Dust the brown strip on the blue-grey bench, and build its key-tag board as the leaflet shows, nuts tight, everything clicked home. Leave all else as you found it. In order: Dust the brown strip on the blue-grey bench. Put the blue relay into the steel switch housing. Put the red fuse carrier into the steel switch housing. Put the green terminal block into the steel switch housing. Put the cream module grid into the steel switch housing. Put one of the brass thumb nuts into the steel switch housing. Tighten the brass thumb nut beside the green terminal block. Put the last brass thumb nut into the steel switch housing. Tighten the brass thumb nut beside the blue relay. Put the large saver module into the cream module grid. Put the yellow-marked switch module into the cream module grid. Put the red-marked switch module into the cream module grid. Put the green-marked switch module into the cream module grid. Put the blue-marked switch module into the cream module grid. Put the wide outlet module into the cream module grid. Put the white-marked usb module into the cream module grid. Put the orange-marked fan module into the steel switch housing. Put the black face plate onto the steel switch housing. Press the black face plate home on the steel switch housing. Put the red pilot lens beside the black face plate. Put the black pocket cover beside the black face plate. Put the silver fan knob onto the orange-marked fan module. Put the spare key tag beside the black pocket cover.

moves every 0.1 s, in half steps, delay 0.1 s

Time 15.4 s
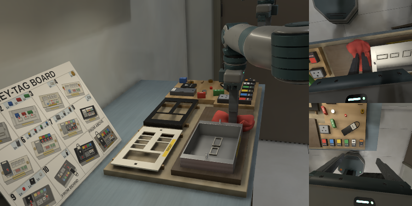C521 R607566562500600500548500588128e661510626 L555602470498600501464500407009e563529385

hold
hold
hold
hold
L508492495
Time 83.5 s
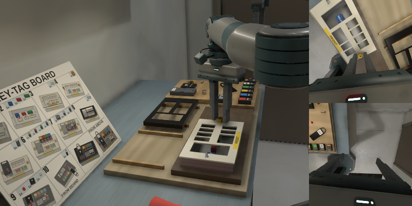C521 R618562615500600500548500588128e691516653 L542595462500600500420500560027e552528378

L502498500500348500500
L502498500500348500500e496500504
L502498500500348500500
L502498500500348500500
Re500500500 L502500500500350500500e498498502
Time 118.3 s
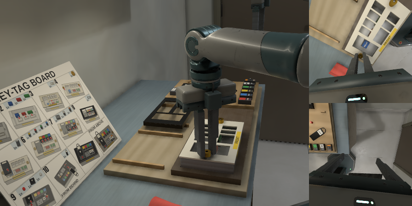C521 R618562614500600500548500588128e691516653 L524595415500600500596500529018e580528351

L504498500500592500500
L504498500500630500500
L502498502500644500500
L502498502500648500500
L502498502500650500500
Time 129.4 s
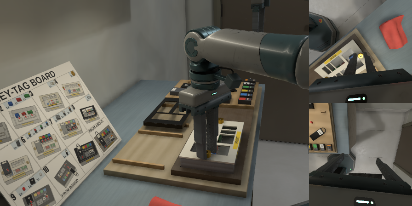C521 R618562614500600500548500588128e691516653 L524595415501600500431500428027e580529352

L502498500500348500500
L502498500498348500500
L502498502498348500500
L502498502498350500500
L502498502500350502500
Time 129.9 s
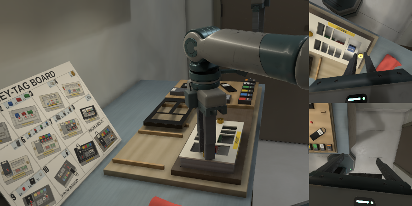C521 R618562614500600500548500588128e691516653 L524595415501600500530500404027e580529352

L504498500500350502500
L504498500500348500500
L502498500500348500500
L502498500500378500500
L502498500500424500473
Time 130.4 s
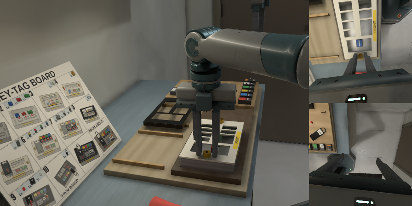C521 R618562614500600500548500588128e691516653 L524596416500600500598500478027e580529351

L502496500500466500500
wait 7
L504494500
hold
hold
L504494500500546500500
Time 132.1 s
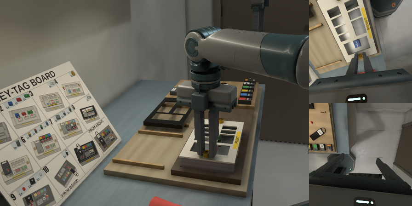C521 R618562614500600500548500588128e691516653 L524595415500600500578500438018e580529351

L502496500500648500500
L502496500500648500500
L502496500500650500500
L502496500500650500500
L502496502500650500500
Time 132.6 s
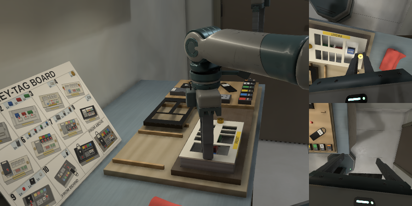C521 R618562614500600500548500588128e691516653 L524596415500600500486500401018e580529352

L502496502500648500500
L502496502500648500500
L502496502500648500500
L504496502502650500500
L504496502502650500500
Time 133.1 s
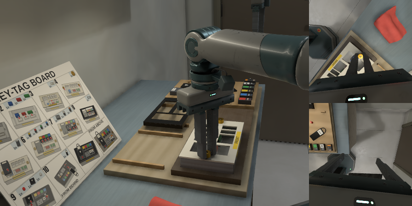C521 R618562614500600500548500588128e691516653 L524596415500600499408500462018e580529352

L504496504500650500500
L504494504500648500500
L504494504500648500500
L504496504500648500500
L504496504502650500500
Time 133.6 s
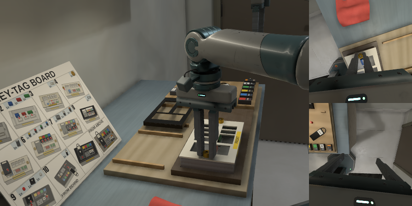C521 R618562614500600500548500588128e691516653 L523596415500600499420500560018e580529351

L504496504502650500500
L506496501500650500500
L506496501500648500500
L506496501500646500500
L506496501500612498500
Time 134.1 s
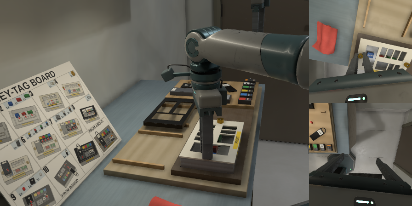C521 R618562614500600500548500588128e691516653 L523596415499600500512500599018e580529351

L506496501500566498510
L506496501500528498508
L504496500500504500500
L502498500500464500500
L502498500500416500500
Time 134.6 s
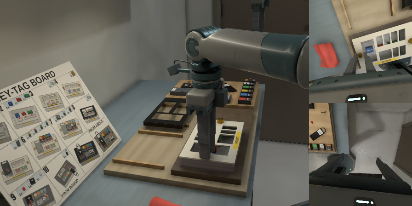C521 R618562614500600500548500588128e691516653 L524595415500600500548500588026e580529351

L502498500500376500500
L502498500500356500500
L502498500500352500500
L502498500500350500500
L502498500500350500500
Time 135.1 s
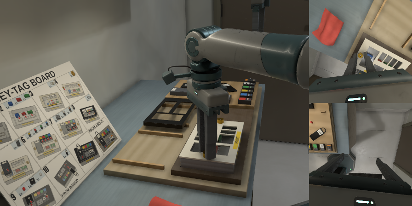C521 R618562614500600500548500588128e691516653 L524595415500600500465500594026e580529351

L502498500500348500500
L502498500500348500500
L502498500500348500500
L502498500500348500500
L502498500500350500500
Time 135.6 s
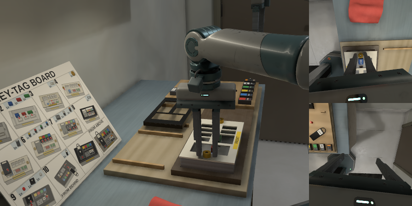C521 R618562614500600500548500588128e691516653 L524595415500600500401500515026e580529352

L502498500500350500500
L502498500500350500500
L502498500500348500500
L502498500498348500500
L502498500498348500500
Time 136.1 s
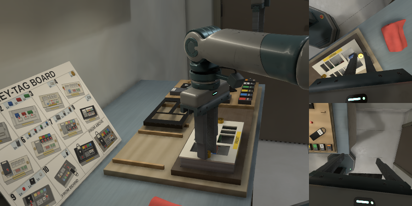C521 R618562614500600500548500588128e691516653 L524595415501600500438501422026e580529352

L502498502498348500500
L502498500500348502500
L504498500500350502500
L504498500500350500500
L502498500500350500500
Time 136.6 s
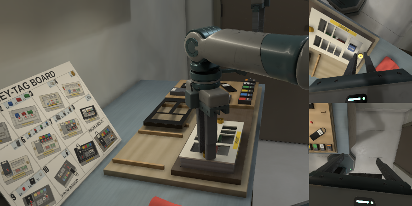C521 R618562614500600500548500588128e691516653 L524595415500600500538500407026e580529351

L502498500500348500500
L502498500500348500500
L502498500500348500500
L502496500500378500500
L502498500500424500473
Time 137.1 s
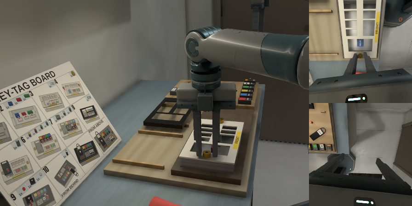C521 R618562614500600500548500588128e691516653 L524595415500600500599500487026e580529351

hold
hold
hold
hold
hold
L504498502500546500500
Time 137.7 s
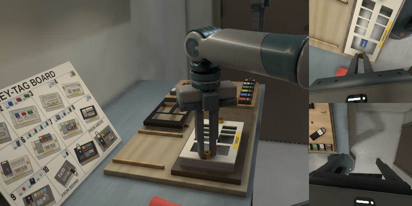C521 R618562614500600500548500588128e691516653 L524595415500600500599500510017e580529351

L504498502500592500500
L504498502500630500500
L504498502500644500500
L504498502500650500500
L504498500500650500500
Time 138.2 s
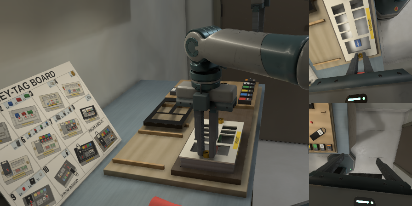C521 R618562614500600500548500588128e691516653 L524595415500600500584500445017e580529351

L504498502500650500500
L504498502500650500500
L504498502500650500500
L504498502500652500500
L504498502500652500500
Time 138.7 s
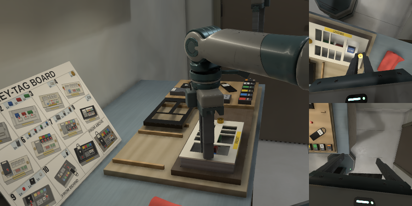C521 R618562614500600500548500588128e691516653 L524595415500600500496500400017e580529351

L504498502500652500500
L504498502500650500500
L504498502500650500500
L504498502500650500500
L504498502500650500500
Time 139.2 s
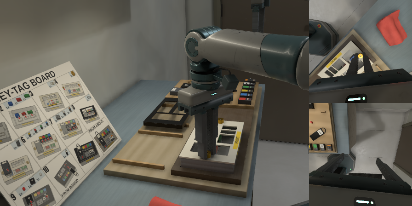C521 R618562614500600500548500588128e691516653 L524595415500600500412500453017e580529351

L504498502500650500500
L504498502500650500500
L504498502500652500500
L504498502500652500500
L504498502500652500500
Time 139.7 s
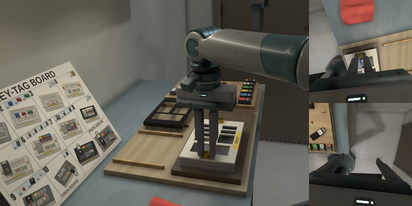C521 R618562614500600500548500588128e691516653 L524595415500600500415500553017e580529351

L504498502500650500500
L504498502500650500500
L504498502500650500500
L504498502500648500500
L504498502500614500500
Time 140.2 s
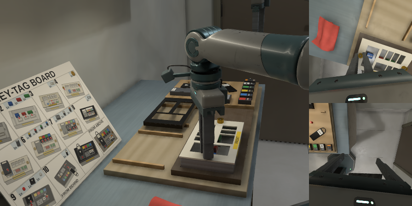C521 R618562614500600500548500588128e691516653 L524596415500600500502500600017e580529351

L504498502500568500510
hold
hold
hold
L502498500500498500500
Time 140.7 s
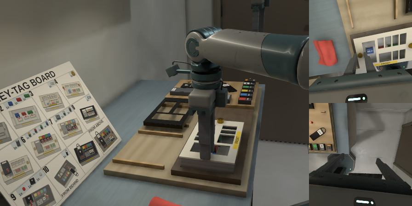C521 R618562614500600500548500588128e691516653 L524596415500600500541500591027e580529351

L502498500500462500500
L502498500500416500500
L502498500500376500500
L502498500500358500500
L502498500500352500500
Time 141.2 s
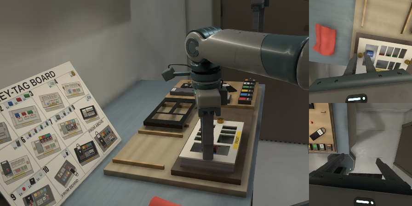C521 R618562614500600500548500588128e691516653 L524596415500600500497500600027e580529351

L502498500500350500500
L502498500500348500500
L502498500500348500500
L502498500500348500500
L502498500500350500500
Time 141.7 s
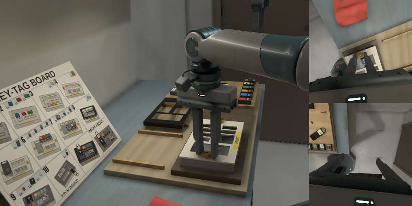C521 R618562614500600500548500588128e691516653 L524596415500600500412500547027e580530352

L502498500500350500500
L502498500500350500500
L502498500500348500500
L502498500500348500500
L502498500500348500500
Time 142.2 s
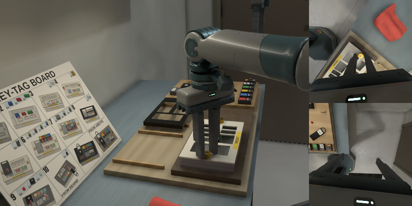C521 R618562614500600500548500588128e691516653 L524596415500600500415500447027e580530352

L504498500500348500500
L504498500498350500500
L502498500498350500500
L502498500498350500500
L502498500500348500500
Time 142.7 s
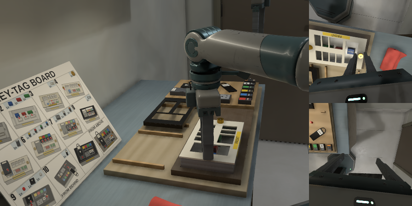C521 R618562614500600500548500588128e691516653 L524596415501600500505500400027e580530352

L502498500500348502500
L502496500500348502500
L502496500500348500500
L502498500500348500500
L502498500500350500500
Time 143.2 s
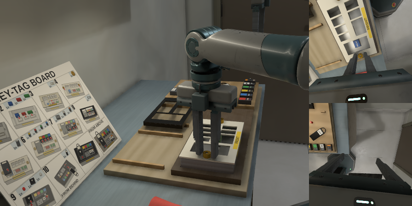C521 R618562614500600500548500588128e691516653 L524595415500600500590500455027e580529351

L502498500500378500500
L502498500500424500473
hold
hold
hold
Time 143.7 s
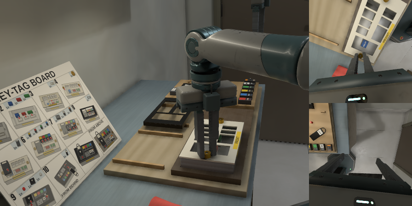C521 R618562614500600500548500588128e691516653 L524596415500600500598500518018e580529351

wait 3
L504498500500508500500
L504498500500548500500
L504498500500594500500
L504498500500630500500
L504498500500648500500
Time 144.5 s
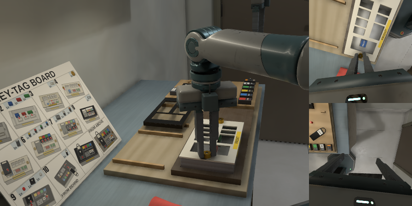C521 R618562614500600500548500588128e691516653 L524596415500600500600500498018e580529351

L504498500500652500500
L504498500500654500500
L502498500500654500500
L502498500500654500500
L502498502500654500500
